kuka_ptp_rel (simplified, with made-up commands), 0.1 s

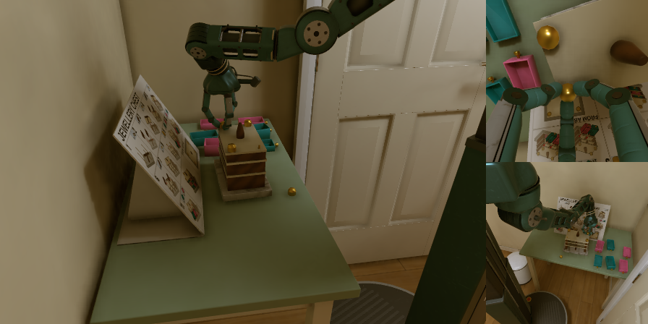R joints -48 46 46 -37 -108 -70, 465 329 950, 0 0 -100, -36 93 0, 15, tips 0 -15 152, 15 9 152, -13 7 151. Torso joints 787. Base. Camera -321 776 1331, 73 -48 -49, -55 -83 -1

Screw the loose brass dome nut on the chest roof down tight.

PTP_REL {A1 -0.18, A2 -2.02, A3 4.33, A4 -1.35, A5 1.67, A6 -6.15}
GRIP(15.5)
SET_thumb({thumb_x 0.0, thumb_y -3.2, thumb_z 1.1})
SET_index({index_x 4.0, index_y 2.0, index_z 1.5})
SET_middle({middle_x -3.5, middle_y 1.5, middle_z 1.5})
